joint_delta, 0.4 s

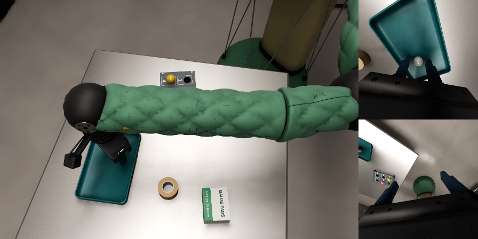R joints 94 26 -69 91 -87 112 -114, 804 -37 305, 0 0 -100, 0 -100 0, 110. L joints 77 40 -74 77 78 -95 45, 941 304 23, 0 0 -100, 17 -99 0, 40. Torso joints 595. Camera 953 626 672, -25 -42 -87, -82 57 -3

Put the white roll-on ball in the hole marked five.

L500500500500501500500475
